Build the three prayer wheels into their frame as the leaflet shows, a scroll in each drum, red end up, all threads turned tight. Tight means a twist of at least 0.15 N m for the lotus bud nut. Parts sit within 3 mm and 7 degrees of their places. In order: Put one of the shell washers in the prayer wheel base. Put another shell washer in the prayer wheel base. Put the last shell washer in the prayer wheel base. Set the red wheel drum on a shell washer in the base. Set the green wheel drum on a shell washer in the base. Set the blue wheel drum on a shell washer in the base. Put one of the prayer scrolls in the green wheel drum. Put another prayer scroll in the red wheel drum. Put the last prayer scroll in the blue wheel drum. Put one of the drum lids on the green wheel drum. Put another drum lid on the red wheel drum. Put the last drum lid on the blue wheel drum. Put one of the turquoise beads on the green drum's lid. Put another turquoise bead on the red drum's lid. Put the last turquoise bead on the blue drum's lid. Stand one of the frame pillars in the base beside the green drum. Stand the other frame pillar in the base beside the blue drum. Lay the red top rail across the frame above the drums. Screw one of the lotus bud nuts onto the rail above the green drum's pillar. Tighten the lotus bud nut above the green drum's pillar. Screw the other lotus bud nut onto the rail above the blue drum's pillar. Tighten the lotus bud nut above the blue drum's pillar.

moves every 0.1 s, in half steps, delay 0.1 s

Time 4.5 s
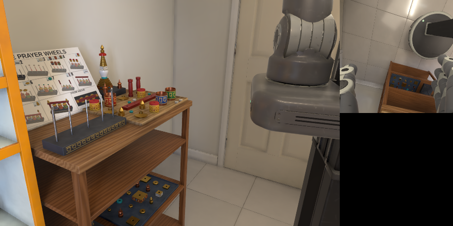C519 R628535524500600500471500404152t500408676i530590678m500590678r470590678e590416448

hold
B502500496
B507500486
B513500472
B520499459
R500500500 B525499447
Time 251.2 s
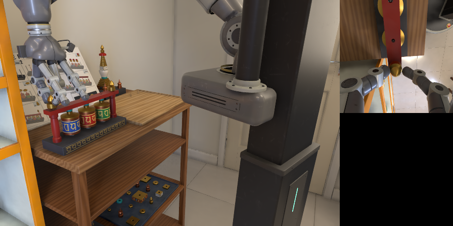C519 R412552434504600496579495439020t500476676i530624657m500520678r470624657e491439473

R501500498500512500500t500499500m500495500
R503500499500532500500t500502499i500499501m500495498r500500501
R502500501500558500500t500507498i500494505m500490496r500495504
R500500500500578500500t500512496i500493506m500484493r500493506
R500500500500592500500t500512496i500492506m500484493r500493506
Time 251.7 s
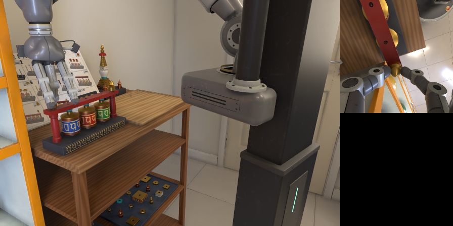C519 R413552434503600496555495416017t500477676i530622659m500518678r470622659e491437471

R500498500500598500500t500512496i500492506m500484494r500492506
R500498500500598500500i500492506r500492506
R500498500500596500500i500492505r500492506
R500498500500588500500i500492505r500492505
R500498500500570500500i500492505r500492505
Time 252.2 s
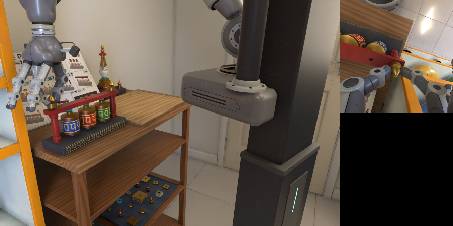C519 R412552434498600495466495406016t500478675i530609668m500518678r470611668e494433464

R500498500500538500500i500492505r500492505
R500498500500512500500i500492505r500492505
Ri500492504r500493504
hold
R500498500500496500500t500508498i500498501m500488496r500499500
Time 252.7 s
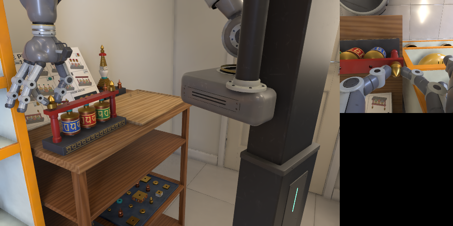C519 R412552434497600496443495418016t500478675i530597675m500517678r470599675e495431461

R500498500500482500500t500502499i500503499m500497499r500502499
R500500500500466500500t500499500m500501500
R502500501500448500500t500498500m500502500
R502500501500432500500t500497500m500503500
R500500500500416500500m500503500
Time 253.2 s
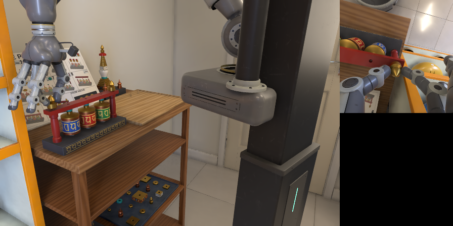C519 R413552434499600495480495402021t500476676i530600674m500520678r470601674e494433465

R499500502500406500500t500498500
R500500500500402500500t500499500i500509494m500503500r500509495
R500502500500402500500i500515491r500515490
R500500500500410500500i500519487r500515490
R500500500500422500500i500514489r500512491
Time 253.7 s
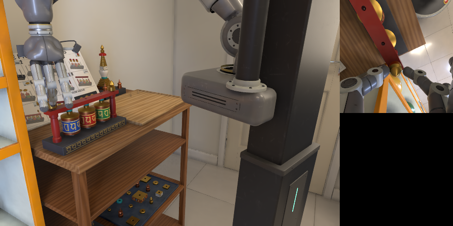C519 R412552434503600496559495419026t500474676i530611668m500523678r470611668e492437470

R500500500500450500500i500506495r500510492
R500500500500480500500i500507494r500508494
hold
Ri500507493
Rt500502500i500504496m500498500
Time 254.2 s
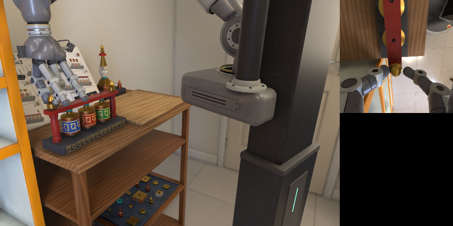C519 R412552434504600497581495441026t500474676i530621660m500524678r470623658e490439473

R500500500500504500500t500505500m500495500r500501499
R500500500500506500500m500495500
R502500501500508500500t500505500m500495500
R503500499500512500500t500500499m500495500
R503500499500532500500t500504499m500495498
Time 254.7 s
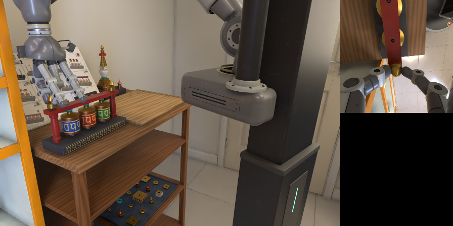C519 R412552435504600497577495436019t500477676i530620661m500519679r470623659e491438472

R501500498500558500500t500508497i500501499m500489496r500498501
R500500500500578500500t500513495i500497503m500484493r500494505
R500500500500592500500t500513495i500494505m500484493r500492507
R500498500500598500500i500493505m500483493r500493505
R500498500500598500500i500493505r500495504
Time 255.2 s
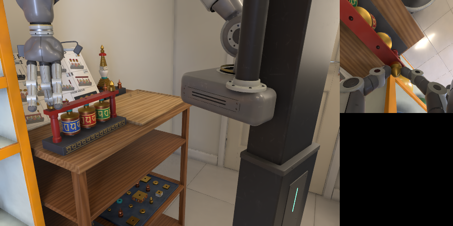C519 R412552434501600495521495402016t500478676i530616665m500518678r470614666e492435469

R500498500500596500500i500494504r500495503
R500498500499588502500i500494504r500494504
R500498500499570502500
R500498500500538500500i500495503r500495503
R500498500500512500500
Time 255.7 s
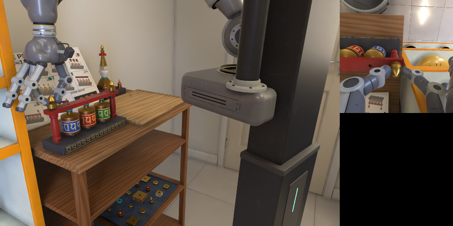C519 R412553434497600496444495417016t500478676i530606671m500518678r470606672e495431461

hold
Ri500497501r500498501
R500498500500496500500t500509497i500498501m500488495
R500498500500482500500t500503499i500501500m500496499r500501500
R500498500500466500500t500499500i500502499m500501500e496508517
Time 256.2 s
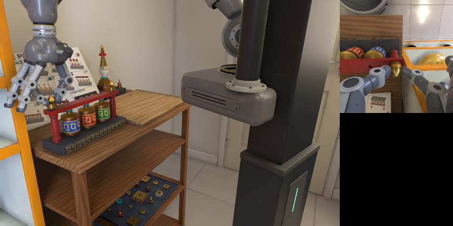C519 R412552434497600495448495414017t500478676i530603673m500518678r470603673e495431462

R500498500500448500500t500498500m500502500
R500500500500432500500t500497500m500503500
R500500500500416500500t500497500m500503500r500502499
R500500500500406500500
R502500501500402500500r500502498
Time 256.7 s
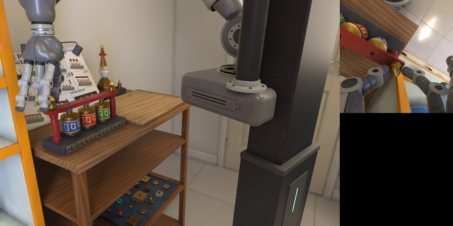C519 R412552434501600494516494401024t500474676i530604672m500522678r470605672e493435468

R502502501500402500500i500510493m500502500r500505496
R500500500500410500500i500515490r500513490
R499500502502422501500i500515489r500514490
R500500500502450501500i500511491r500513491
R500500500500480500500i500506495r500516487
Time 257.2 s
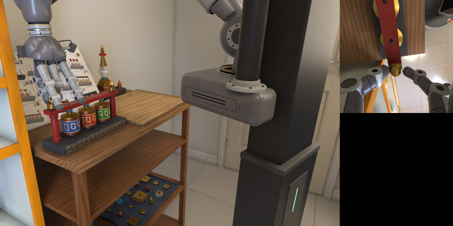C519 R412552434503600497580495440027t500474676i530618663m500524678r470612667e491439473

Ri500509492r500512490
Ri500508493
Rt500502500i500504496m500498500
R501500498500504500500t500505500m500495500
R500500500500506500500t500505500m500495500
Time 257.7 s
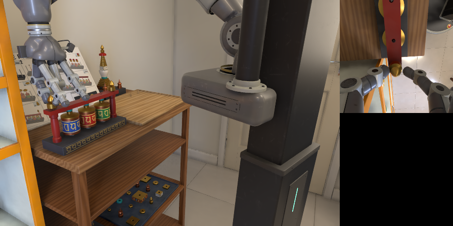C519 R412552434504600497581495441025t500474676i530624657m500523678r470621660e491439473

R500500500500508500500t500505500m500495500
R502500501500512500500t500499500m500495500
R503500499500532500500t500504499i500499501m500494498
R503500499500558500500t500508497i500494505m500488495r500499500
R500500500500578500500t500513495i500493506m500483492r500495504
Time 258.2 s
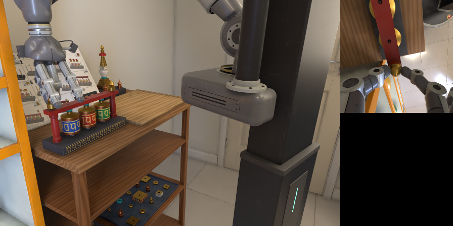C519 R413552434503600496566495425018t500477676i530624657m500518678r470621660e491438472

R500500500500592500500i500492506m500484493r500492506
R500498500500598500500t500513495i500492506m500484493r500494505
R500498500500600500500i500492506r500496503
R500498500500596500500i500492505r500498501
R500498500500586500500t500512496i500492505
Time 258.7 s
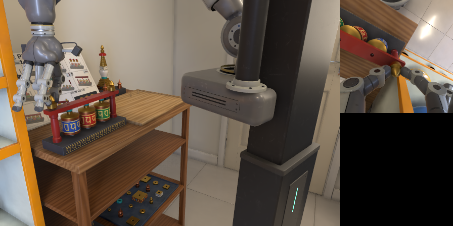C519 R412552434499600495474495404016t500478675i530611667m500517678r470609669e494433464

R500498500500572500500i500492505
R500498500499540502500i500492505r500496502
Ri500492505r500495503
R502498501500500500500i500491504r500494503
Ri500493503r500495503
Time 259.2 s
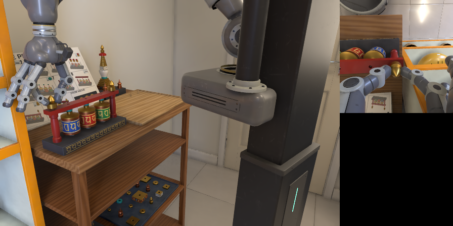C519 R412552434497600496443495418016t500478676i530599674m500518678r470604672e495431461

R500498500500496500500t500508497i500498501m500488495r500498501
R500498500500482500500t500502499i500503499m500496499r500502499
R500498500500466500500t500499500i500505498m500501500r500503498
R500500500500448500500t500498500m500502500
R500500500500432500500t500497500m500503500
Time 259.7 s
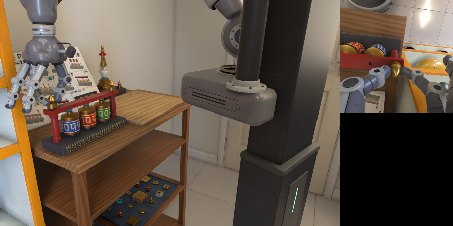C519 R412552434498600495466495406019t500476676i530600674m500519678r470604672e494432464

R500500500500416500500t500497500m500503500
R500500500500406500500
R502500501500402500500t500499500i500509495m500503500r500508495
R502500501500400500500i500516490r500514491
R499500502500408500500i500516489r500515489
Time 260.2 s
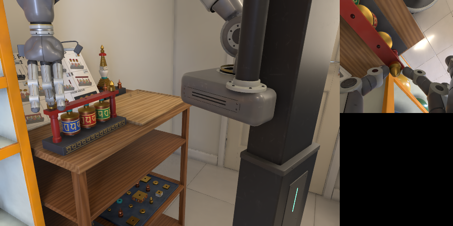C519 R413552434502600495543495410026t500474676i530605671m500523678r470608670e493436469

R499500502500424500500i500514489r500512491
R500502500501450498500i500510492
hold
R501500498500498500500i500504497r500505496
hold
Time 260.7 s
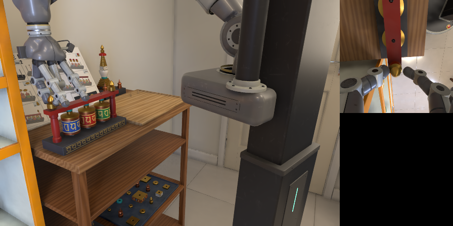C519 R412553434504600497581495441027t500474676i530623658m500524678r470622660e490439473

Rt500502500m500498500
R500500500500502500500t500505500m500495500
R500500500500506500500
R500498500500510500500t500501500m500495500
R502498501500512500500t500499500m500495500
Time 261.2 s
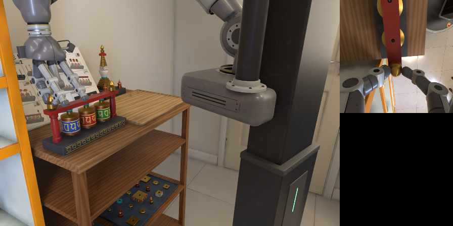C519 R412552434504600497578495438020t500476676i530625657m500520678r470625657e490439473

R502500501500532500500t500502499m500498499
R500500500500558500500t500507498i500497502m500493497r500497502
R500500500500578500500t500512496i500493506m500487494r500493506
R500500500500592500500t500513496i500493506m500483493r500493506
R500500500500598500500i500492506r500492506
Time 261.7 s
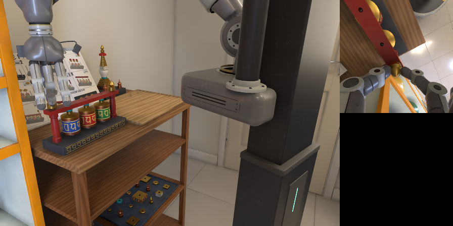C519 R412552434502600495530495405016t500478676i530619662m500518677r470619662e492436469

R501498498500598500500i500492506r500492506
R501498498500596500500i500492506r500492506
R500500500500586500500i500492505r500492505
R500498500502570501500i500492505r500492505
R500498500502540501500i500492505r500492505
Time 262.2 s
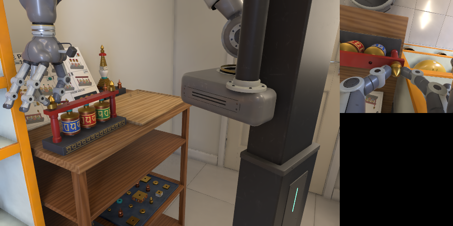C519 R412553434498600496448495415016t500479676i530607670m500518677r470607670e495432462

Ri500492505r500492505
hold
hold
R500500500500484500500t500508497i500499500m500488496r500499500
R500500500500466500500t500502499i500501499m500497499r500501499
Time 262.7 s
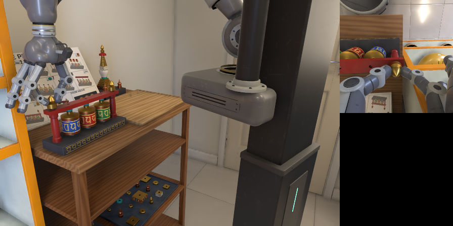C519 R412553434497600496448495415016t500479676i530599675m500518677r470599675e495431461

R500498500498448499500t500499500i500502499m500501500r500502499
R500500500498434499500t500498500m500502500
R500500500500418500500t500497500m500503500e491516532
R500500500500406500500t500497500m500503500
R502500501500402500500
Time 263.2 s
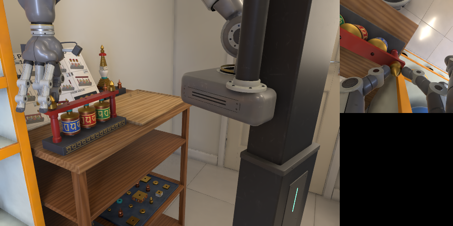C519 R412552434500600495505495400022t500475676i530601674m500521678r470601674e493434467

R500500500500402500500i500507496m500502500r500507496
R500500500500408500500i500514491r500514491
R500500500500420500500i500518488m500501500r500518488
R501502498500448500500m500501500r500515489
R500500500500478500500i500510492r500510492
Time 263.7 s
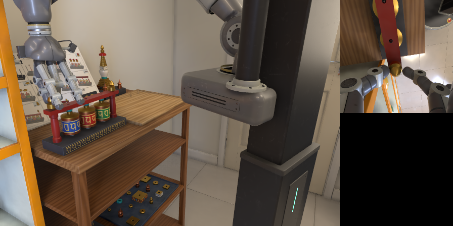C519 R412552434504600497578495437026t500474676i530616664m500523678r470616664e491439473

Ri500506495r500506495
Ri500504496
Rr500502498
Ri500502498
Ri500503497
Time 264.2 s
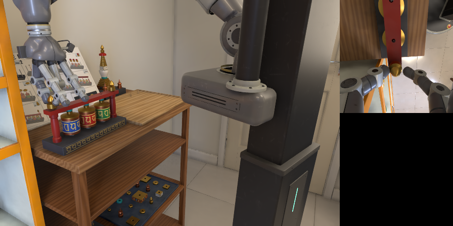C519 R412552434504600497581495441026t500474676i530621661m500524678r470623659e490439473

R500500500i500503497r500503497
Ri500505496
Ri500503497
hold
Ri500504496
Rt500505500i500504496m500495500r500502498
R500500500500504500500
R500500500500508500500t500505500
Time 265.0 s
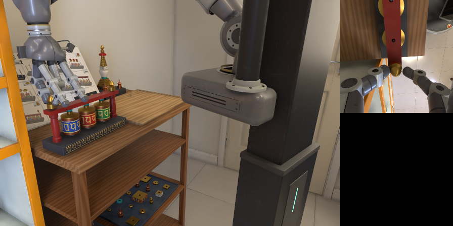C519 R412552434504600497580495440021t500476676i530620661m500521678r470622660e490439473

R501500498500510500500t500500499m500495500r500503497
R503500499500518500500t500503499i500504496m500496499r500503497
R502500501500542500500t500508497i500501499m500490496r500500499
R502500501500566500500t500513496i500497502m500485494r500496503
R500500500500584500500i500494504m500484493r500493505
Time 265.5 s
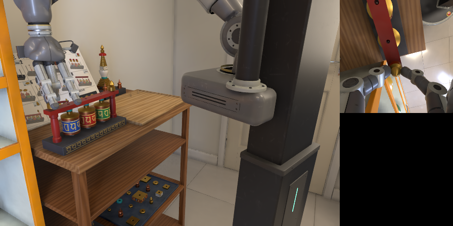C519 R412553434503600496556495417016t500478676i530617664m500518678r470617664e491437472

R501500498500596500500t500512496i500494504m500484493r500494504
R501500498500598500500i500497502r500497502
R501500498500598500500i500499500r500499500
R500500500500594500500m500484494
R500500500499584502500
